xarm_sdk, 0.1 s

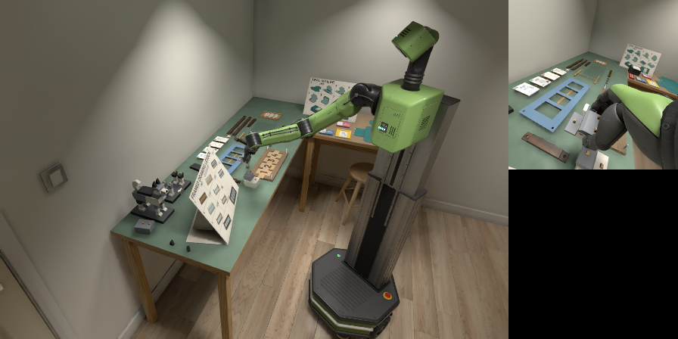R 377 -607 171, 14 -30 -94, -82 -56 6, 39, tips 14 18 125, 23 72 125, 6 73 125, -10 43 56. Base. Camera 1212 553 1072, -50 -65 -57, -80 60 2
arm.set_servo_cartesian([377.1, -606.7, 171.2, 176.3, -19.1, -54.5])
arm.set_gripper_position(347)
arm.move_thumb(14.0, 18.3, 124.5)
arm.move_index(23.4, 72.4, 125.4)
arm.move_middle(6.3, 72.5, 125.3)
arm.move_ring(-10.0, 42.8, 55.9)
base.move(0.0, 0.0, 0.0)

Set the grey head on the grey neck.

arm.set_servo_cartesian([376.5, -596.3, 128.8, 177.9, -13.1, -59.4])
arm.set_gripper_position(215)
arm.move_thumb(14.9, 34.1, 121.6)
arm.move_index(22.9, 64.7, 124.0)
arm.move_middle(6.0, 65.5, 123.3)
arm.move_ring(-10.0, 42.4, 56.2)
base.move(0.2, 0.0, 0.0)
